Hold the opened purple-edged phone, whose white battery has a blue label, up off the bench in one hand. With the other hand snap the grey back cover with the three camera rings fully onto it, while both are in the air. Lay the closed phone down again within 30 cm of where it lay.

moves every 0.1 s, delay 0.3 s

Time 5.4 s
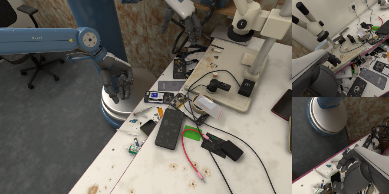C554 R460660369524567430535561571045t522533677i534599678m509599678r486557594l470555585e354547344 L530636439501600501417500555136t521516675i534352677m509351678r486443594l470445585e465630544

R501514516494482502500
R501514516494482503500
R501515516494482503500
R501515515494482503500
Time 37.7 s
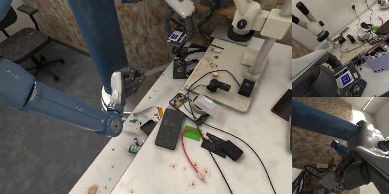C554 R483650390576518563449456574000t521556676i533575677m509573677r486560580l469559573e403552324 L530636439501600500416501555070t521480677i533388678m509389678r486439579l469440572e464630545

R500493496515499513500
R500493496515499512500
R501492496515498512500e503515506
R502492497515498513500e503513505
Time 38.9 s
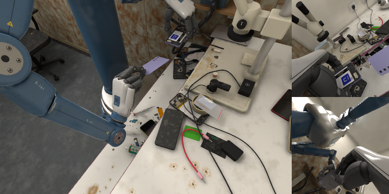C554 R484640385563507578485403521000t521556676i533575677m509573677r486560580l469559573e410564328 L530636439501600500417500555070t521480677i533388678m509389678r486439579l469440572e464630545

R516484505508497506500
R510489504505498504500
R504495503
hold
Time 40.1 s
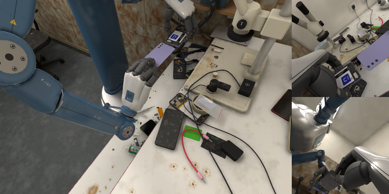C554 R494629386555500584503400498000t521556676i533575677m509573677r486560580l469559573e414564328 L530636439501600500416500555070t521480677i533388678m509389678r486439579l469440572e464630545

R520506534502500495500
R519502536e518513509
R518500536500500500500e517509507
R519499536e517508507
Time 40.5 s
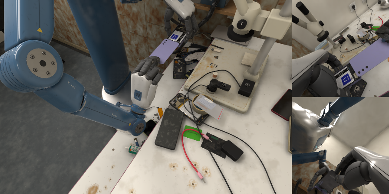C554 R501633394553488584490401492000t521556676i533575677m509573677r486560580l469559573e425575333 L530636439501600501417500555070t521480677i533388678m509389678r486439579l469440572e464630545

R518499534
R516501530
R512502524
R508503517
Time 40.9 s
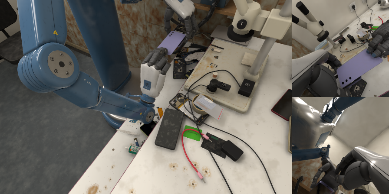C554 R509634408553486584489401490000t521556676i533575677m509573677r486560580l469559573e432580336 L530636440501600500416501555070t521480677i533388678m509389678r486439579l469440572e464630545

R505503510
R502503505 Lt503468494
R500502503
hold
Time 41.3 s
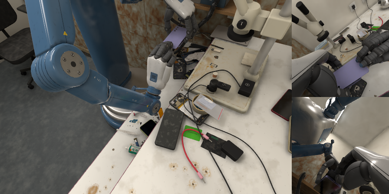C554 R515635418553486584489401491000t521556676i533575677m509573677r486560580l469559573e436584339 L530636440501600500417500555070t521480677i533388678m509389678r486439579l469440572e464630545

hold
hold
Rt501506498i500498499m500497499
Rt500499500i500499500m500499500
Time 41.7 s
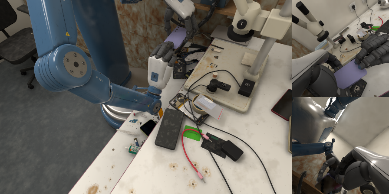C554 R516636419553486584489401491000t521556676i533575677m509573677r486560580l469559573e437585340 L530636439501600500416500555070t522480677i533388678m509389678r486439579l469440572e464630545

Ri500501500m500501500
hold
Rt500500499i500501500m500501500
Rt500499500i500502500m500501500
Rt500495500i500505500m500506500r500500501l500500501
Rt500490501i500510500m500512500r500497504l500500504
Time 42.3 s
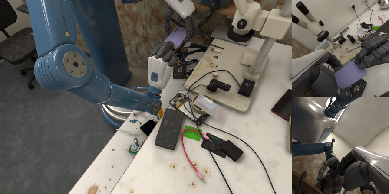C554 R516636419553486584489401491000t521555676i534576678m509575678r486560580l469559573e437585340 L530636439501600500416500555070t522480677i533388678m509389678r486439579l469440572e464630545

Rt500489500i500510500m500513500r500498508l500498504
Rt500493500r500499506l501497508
Rt500498500i500504500r500499504l501498505
Ri500502501r500500503l500500504
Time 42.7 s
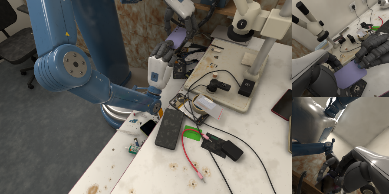C554 R516636419553486584489401491014t521547676i534584677m509583677r486558583l469559575e437585340 L530636439501600500417500555070t522480677i533388678m509389678r486439579l469440572e464630545

Rr500500503l501500502
Rr500500503l501500502
Rr500500503l501500502
Rr500500503l500499502
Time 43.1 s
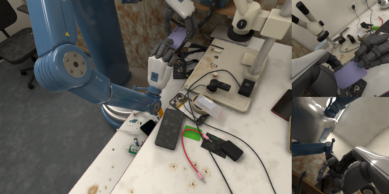C554 R516636419553486584489401491025t521543676i534589678m509589678r486557589l469557581e437585340 L530636439501600500417500555070t522480677i533388678m509389678r486439579l469440572e464630545

hold
R499500500499500501500
R497501496498500503500
R493502489495499507500l501500500
R491505487495499508500e491485489
R492509489496500506500e496492494
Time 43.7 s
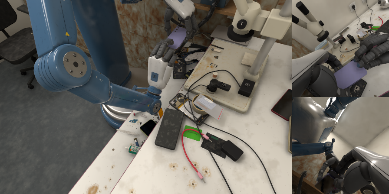C554 R516636419553487584489401491024t521543676i534589678m509589678r486557593l469555584e437585340 L530636439501600500417500555070t522480677i533388678m509389678r486439579l469440572e464630545

R496510497498500503500
R501507503
R504502508
R505500512
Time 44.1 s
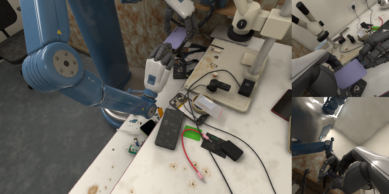C554 R513639414553496585499400496024t521543676i534589678m509589678r486557593l470555585e433580337 L529636439501600500417500555070t522480677i533388678m509389678r486439579l469440572e464630545

R505499512
R504499510
R503498507
hold
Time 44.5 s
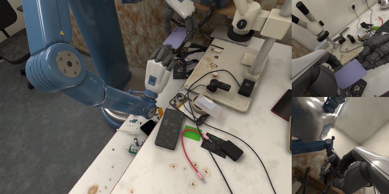C554 R514642416553497585500400497024t521543676i534589678m509589678r486557593l470555584e435582338 L530636439501600500417500555070t522480677i533388678m509389678r486439579l469440572e464630545

Lt501468495i499517498m499517496
hold
hold
hold
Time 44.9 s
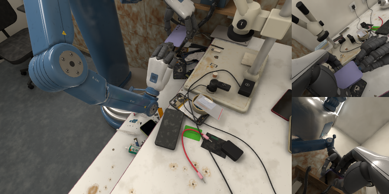C554 R516641419553497585500400497024t521543676i534589678m509589678r486557593l470555585e435582338 L530636439501600500417500555070t522480677i533388678m509389678r486439579l469440572e464630545

R501499503
R502499505
R502499507
R501499506
R501499504
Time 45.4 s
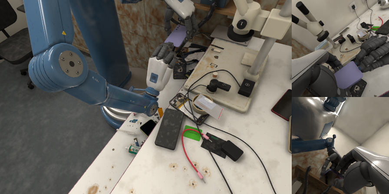C554 R516641419553497585500400497024t521543676i534589678m509589678r486557593l470555585e435582338 L530636439501600500417500555070t521480677i533389678m509389678r486439579l469440572e464630545

hold
hold
hold
R498498500
